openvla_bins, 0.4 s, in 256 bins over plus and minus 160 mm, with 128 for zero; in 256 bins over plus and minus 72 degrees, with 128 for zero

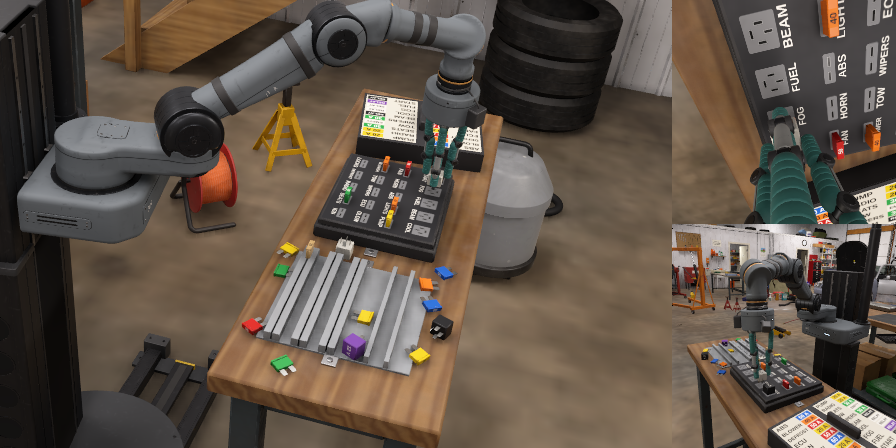R 198 -101 1714, -8 76 64, -96 11 -26, 33. Base. Camera 927, 11 -83 -55

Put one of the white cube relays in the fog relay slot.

128 128 130 126 128 128 49 128 128 128
